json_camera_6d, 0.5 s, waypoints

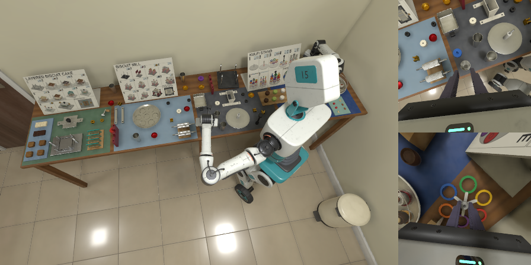R 890 -531 1767, 2 45 90, -70 -63 33, 22. L 49 -47 1379, 3 9 100, 100 3 -4, 36. Base. Camera 2175, -2 -45 -89
{"right": {"position": [0.890, -0.531, 1.767], "rotation": [-0.715, 0.632, -0.299, -0.699, -0.634, 0.330], "gripper": 0.022}, "left": {"position": [0.049, -0.047, 1.379], "rotation": [0.038, -0.996, 0.085, 0.999, 0.035, -0.038], "gripper": 0.036}, "base": [0.000, 0.000, 0.000]}

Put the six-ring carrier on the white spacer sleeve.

{"right": {"position": [0.885, -0.549, 1.726], "rotation": [-0.714, 0.632, -0.300, -0.699, -0.633, 0.331], "gripper": 0.000}, "left": {"position": [0.049, -0.047, 1.379], "rotation": [0.038, -0.996, 0.085, 0.999, 0.035, -0.038], "gripper": 0.036}, "base": [0.000, 0.000, 0.000]}
